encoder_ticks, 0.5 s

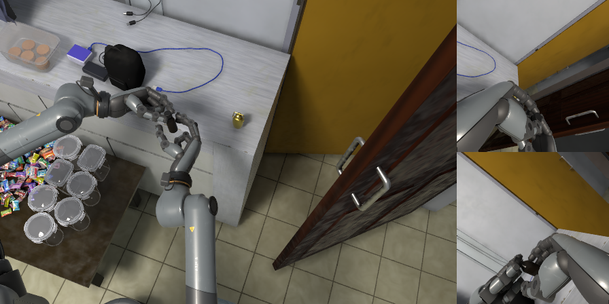R joints 63 -1 -55 65 -154 11 -61, 510 397 1020, -16 99 -1, 98 16 -7, 39, tips 17 19 123, 26 74 124, 6 74 124, -13 40 67. L joints -30 55 36 126 95 -36 77, 506 410 1051, 54 -84 -6, -79 -53 32, 2, tips 17 -34 123, 25 -60 124, 6 -45 63, -14 -43 56. Torso joints 597. Camera 393 -96 1904, 22 37 -90, 90 -43 4
2769,2032,1423,2786,290,2178,1354,39,17,19,123,26,74,124,6,74,124,-13,40,67,1707,2676,2457,3486,3131,1639,2924,2,17,-34,123,25,-60,124,6,-45,63,-14,-43,56,597

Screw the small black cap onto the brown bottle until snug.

2746,2016,1437,2775,279,2151,1357,38,16,19,123,26,74,124,6,74,124,-14,40,67,1725,2634,2447,3478,3173,1649,2894,0,22,-51,117,23,-43,117,6,-45,63,-13,-43,56,597
